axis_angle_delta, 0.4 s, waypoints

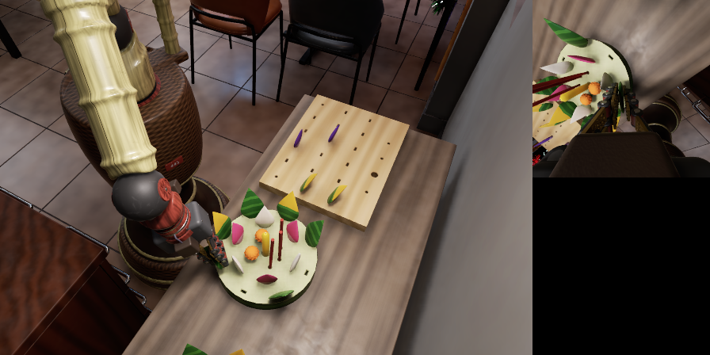R 600 -120 908, 12 27 -95, -40 -87 -30, 11. Base. Camera 935 -266 1640, -46 39 -80, 66 75 -1

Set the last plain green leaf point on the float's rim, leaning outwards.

position: 0.0 0.1 -1.1; gripper: 1.0
base: 0.0 0.0 0.0
